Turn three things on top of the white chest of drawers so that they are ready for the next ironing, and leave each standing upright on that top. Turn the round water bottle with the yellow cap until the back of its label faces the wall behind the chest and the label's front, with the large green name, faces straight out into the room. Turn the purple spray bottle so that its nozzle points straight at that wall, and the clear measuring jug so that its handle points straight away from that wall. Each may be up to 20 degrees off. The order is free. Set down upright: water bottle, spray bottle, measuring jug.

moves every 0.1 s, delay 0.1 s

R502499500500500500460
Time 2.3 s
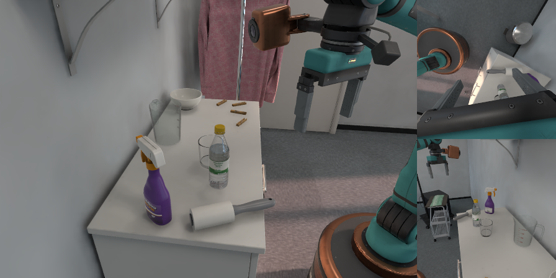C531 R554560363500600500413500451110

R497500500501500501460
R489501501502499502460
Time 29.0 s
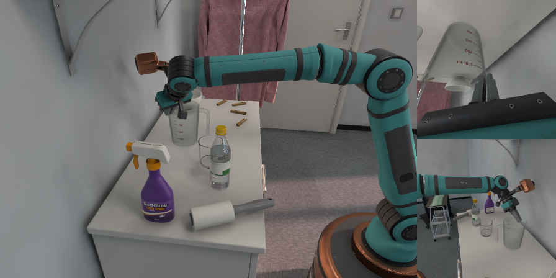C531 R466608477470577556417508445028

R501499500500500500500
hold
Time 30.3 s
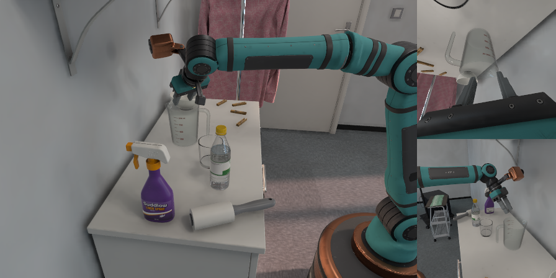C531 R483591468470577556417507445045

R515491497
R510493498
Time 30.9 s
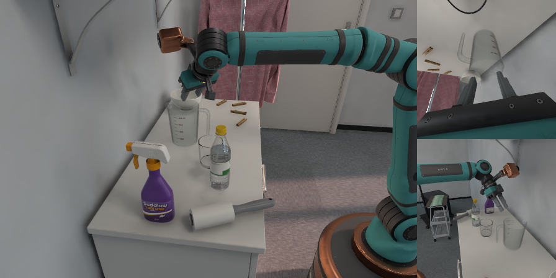C531 R486589468470578556417508445045

hold
hold
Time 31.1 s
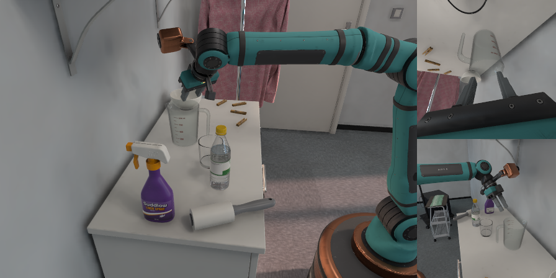C531 R486589468470578556417508445045

hold
hold
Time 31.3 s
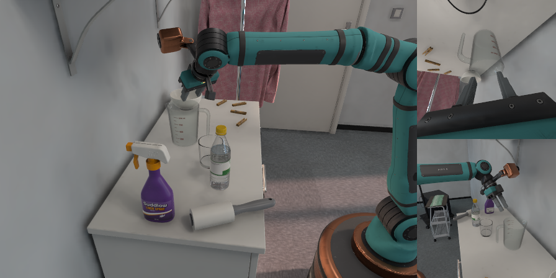C531 R486589468470578556417508445045

hold
hold
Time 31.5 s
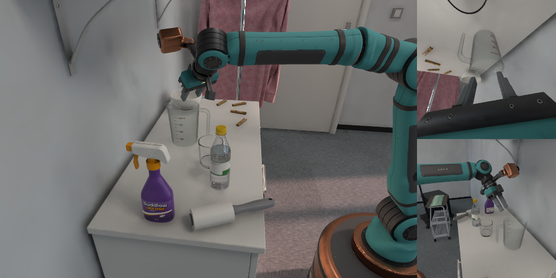C531 R486589468470578556417508445045

done
